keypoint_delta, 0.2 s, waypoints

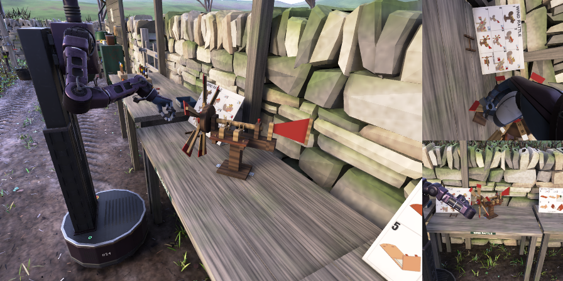R -186 399 1034, 39 82 -41, 67 5 74, 12, tips 13 26 104, 21 50 105, 4 51 105, -8 36 47, -18 35 43. Base. Camera 617, 1 44 90, 100 -3 0

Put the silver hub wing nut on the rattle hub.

R511510522544475498527472483t502522491i497490496m501488495r500500500l500500500 B500500500
